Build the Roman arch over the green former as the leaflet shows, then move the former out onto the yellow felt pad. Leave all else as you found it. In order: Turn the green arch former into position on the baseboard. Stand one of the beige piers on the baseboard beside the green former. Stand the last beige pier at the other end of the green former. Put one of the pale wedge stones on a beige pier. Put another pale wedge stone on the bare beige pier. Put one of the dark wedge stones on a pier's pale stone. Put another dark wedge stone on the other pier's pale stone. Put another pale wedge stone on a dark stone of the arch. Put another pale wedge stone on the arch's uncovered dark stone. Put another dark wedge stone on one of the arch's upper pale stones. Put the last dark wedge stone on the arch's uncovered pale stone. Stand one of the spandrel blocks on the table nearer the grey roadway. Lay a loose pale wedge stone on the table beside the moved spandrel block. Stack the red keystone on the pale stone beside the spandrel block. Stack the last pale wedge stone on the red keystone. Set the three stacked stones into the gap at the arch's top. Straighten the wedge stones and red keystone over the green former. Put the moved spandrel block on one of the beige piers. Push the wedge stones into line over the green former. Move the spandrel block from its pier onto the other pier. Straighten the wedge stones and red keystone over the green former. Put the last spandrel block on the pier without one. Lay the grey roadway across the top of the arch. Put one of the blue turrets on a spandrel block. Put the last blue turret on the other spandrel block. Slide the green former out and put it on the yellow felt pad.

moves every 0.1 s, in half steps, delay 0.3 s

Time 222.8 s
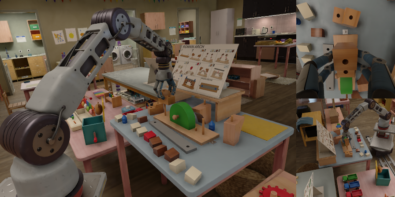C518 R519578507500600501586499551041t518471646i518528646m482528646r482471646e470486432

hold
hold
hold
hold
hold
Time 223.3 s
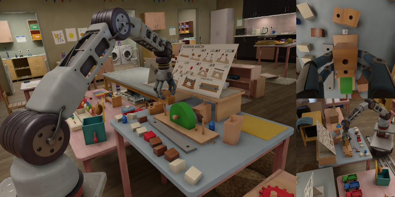C518 R519578507500600501586499551041t518471646i518528646m482528646r482471646e470486432

hold
hold
hold
R499504502
R501508502499500502500
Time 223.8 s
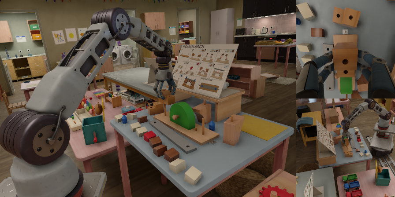C518 R519578507500600501586499551041t518471646i518528646m482528646r482471646e470486432

R501514502
R500520500
R498532499
R500544500
R500556500
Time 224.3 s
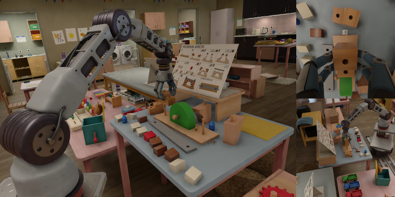C518 R519581508499600501586500551041t518471646i518528646m482528646r482471646e470488433

R500562500
R500552500
R500538500
R500526500
R501524498
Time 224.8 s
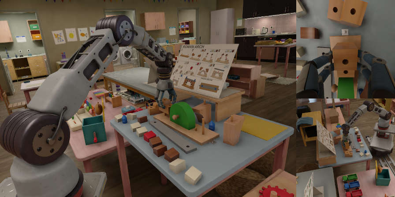C518 R519594508499600501586500551041t518471646i518528646m482528646r482471646e472493436

R500516500
R500510500
hold
hold
hold
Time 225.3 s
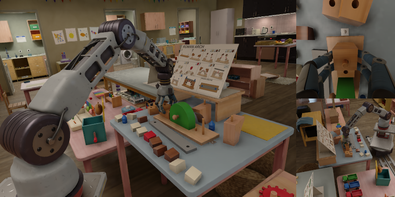C518 R519600508499600501586500551041t518471646i518528646m482528646r482471646e473495437

hold
hold
hold
R500500500
hold
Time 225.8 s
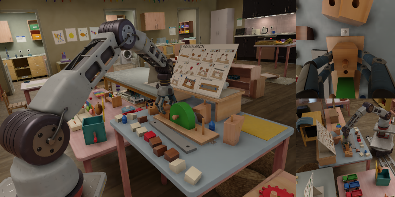C518 R519600508499600501586500551041t518471646i518528646m482528646r482471646e473495437

hold
hold
hold
hold
hold
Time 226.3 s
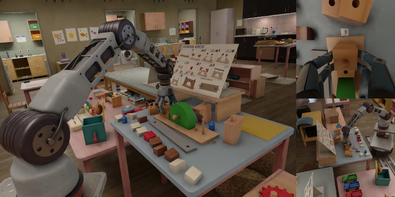C518 R519600508500600501586500551041t518471646i518528646m482528646r482471646e473495437

hold
hold
hold
hold
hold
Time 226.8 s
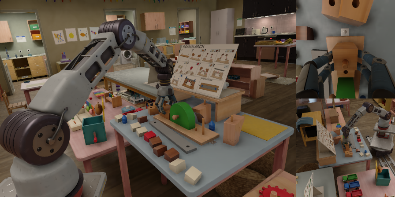C518 R519600508500600501586500551041t518471646i518528646m482528646r482471646e473495437

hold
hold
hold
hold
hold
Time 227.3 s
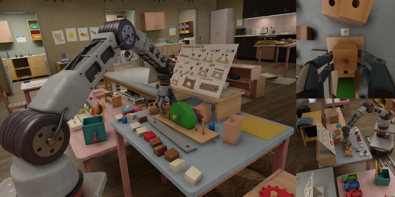C518 R519600508500600501586500551041t518471646i518528646m482528646r482471646e473495437

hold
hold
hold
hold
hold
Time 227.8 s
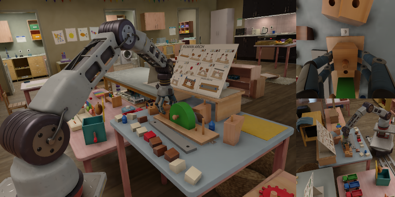C518 R519600508500600501586500551041t518471646i518528646m482528646r482471646e473495437

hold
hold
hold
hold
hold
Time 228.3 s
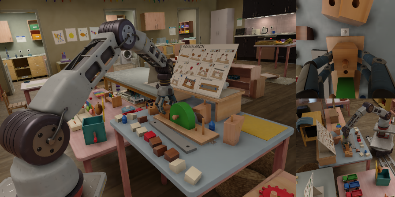C518 R519600508500600501586500551041t518471646i518528646m482528646r482471646e473495437

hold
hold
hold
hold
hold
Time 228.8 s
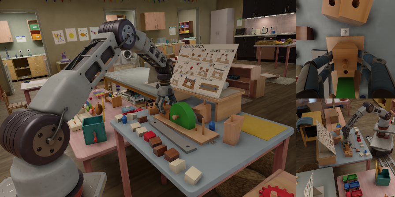C518 R519600508500600501586500551041t518471646i518528646m482528646r482471646e473495437

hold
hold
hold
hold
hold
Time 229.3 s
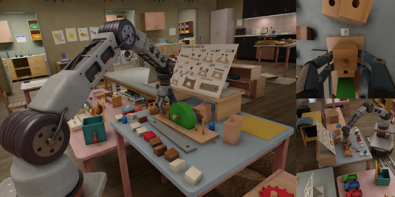C518 R519600508500600501586500551041t518471646i518528646m482528646r482471646e473495437

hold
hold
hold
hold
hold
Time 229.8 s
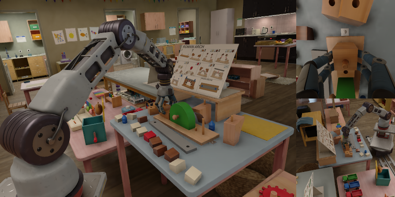C518 R519600508500600501586500551041t518471646i518528646m482528646r482471646e473495437

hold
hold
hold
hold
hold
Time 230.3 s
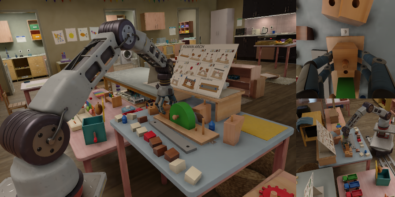C518 R519600508500600501586500551041t518471646i518528646m482528646r482471646e473495437

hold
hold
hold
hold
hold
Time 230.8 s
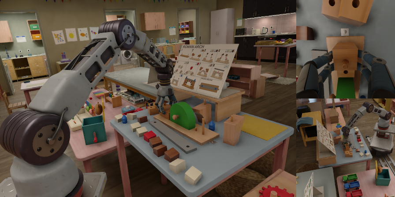C518 R519600508500600501586500551041t518471646i518528646m482528646r482471646e473495437

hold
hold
Rt500519494i500474491m500473491r500527491
Rt500505499i500493499m500493499r500507499
Rt500499500i500500501m500500501r500500501
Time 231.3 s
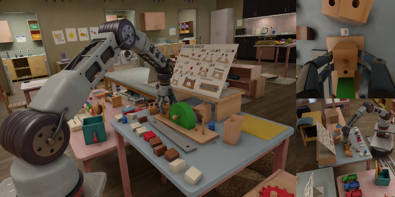C518 R519600508500600501586500551041t518471646i518528646m482528646r482471646e473495437

Ri500501500m500501500r500499500
hold
Rt500500499i500500499m500500499r500500499
Rt500497500i500503500m500503500r500497500
Rt500492500i500508500m500508500r500493500
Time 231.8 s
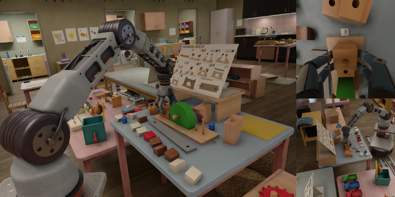C518 R519600508500600501586500551046t518469646i518531647m482531647r482469647e473495437

Rt500489501i500511500m500511500r500489500
R500496500t500493500i500508500r500492500
R500482500500496500500t500497500
R500468500500492500500r500499500
R499460504500480500500
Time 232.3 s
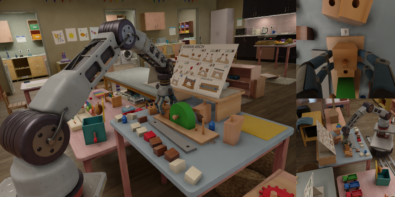C518 R519599508499600501586500551066t518459646i518541646m482541646r482459647e473495437

R496460507500470500500
R492460514500462500500
R490462520500460500500
R487468528500460500500
R484472531500460500500
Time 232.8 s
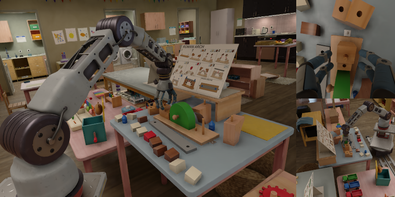C518 R519590509500600501574500567067t518459646i518541646m482542646r482459647e471492435

R483478537500460500500
R483482537500460500500
R480488540500460500500
R480490540500460500500
R480494540500460500500
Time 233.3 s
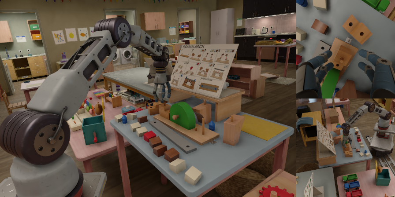C518 R515583517500600501546500589067t518459646i518541646m482542646r482459647e469494439

R480498540500460500500
R479502542500460500500
R482512538500460500500
R483522535502460501500
R486530527502460501500
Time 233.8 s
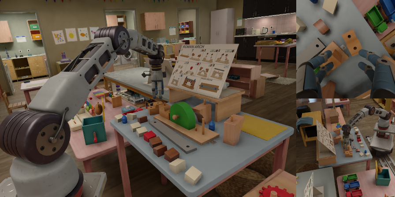C518 R509582529500600500507500600067t518459646i518541646m482542646r482459647e467502445

R493534517501464498500
R497532510501470498500
R499526504500482500500
R498520501500490500500
R500512500
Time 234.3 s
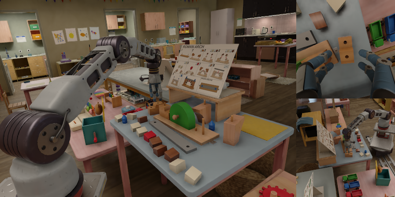C518 R506589534500600501478499598067t518459646i518541646m482542646r482459647e466509449

R500506500500498500500
hold
hold
hold
hold
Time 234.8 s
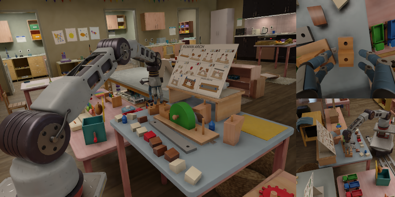C518 R506592534500600501473499596067t518459646i518541646m482542646r482459647e466510450

hold
hold
hold
hold
hold
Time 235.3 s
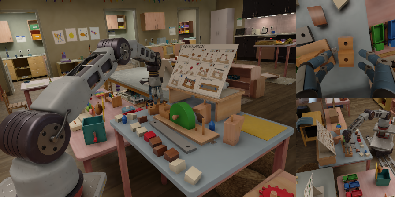C518 R506592534500600501474499596067t518459646i518541646m482542646r482459647e466510450

hold
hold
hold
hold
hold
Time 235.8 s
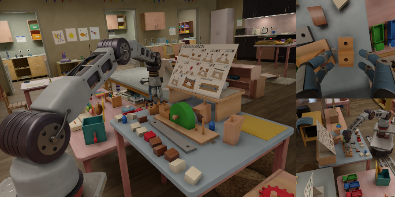C518 R506592534500600501474499596067t518459646i518541646m482542646r482459647e466510450

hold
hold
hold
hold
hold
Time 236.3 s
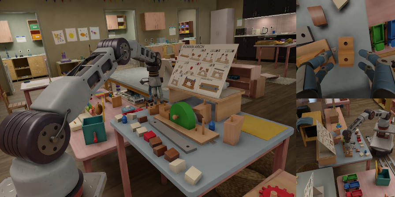C518 R506592534500600501474499596067t518459646i518541646m482542646r482459647e466510450

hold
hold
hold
R500516500t500503500i500497500m500497500r500503500
R498534501t500505500i500495500m500495500r500505500
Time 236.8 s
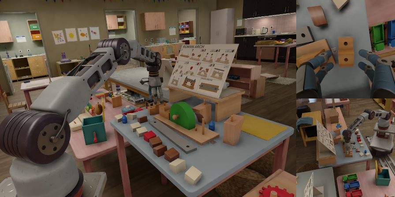C518 R506592534500600501474499596067t518459646i518541646m482542646r482459647e466510450

R498546501t500505500i500495500r500505500
R498542501t500505500i500495500m500495500r500505500
R500536500t500505500i500495500m500495500r500505500
R500528500t500505500i500495500m500495500r500505500
R500520500t500505500i500495500m500495500r500505500
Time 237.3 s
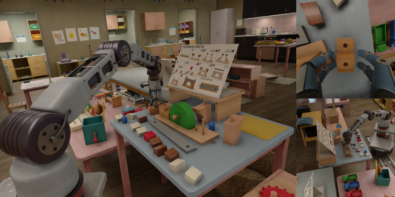C518 R506601534500600500474500596055t518465646i518536646m482536646r482464647e466513451

R500512500t500505500i500495500m500495500r500505500
Rt500505500i500495500m500495500r500505500
Rt500499500i500501500m500495500r500501500
Rt500510497i500485496m500486496r500515496
Rt500521493i500470489m500471490r500530489
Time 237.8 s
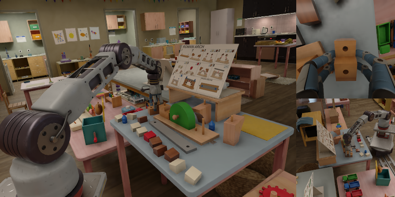C518 R506604534500600501474500596045t518470647i518531647m482531646r482470647e467515452

R500502500t500530488i500459482m500460482r500541481
R500498500t500529489m500461483r500540482
R500482500500502500500i500461483
R500460500500506500500r500539483
R502430499502516501500
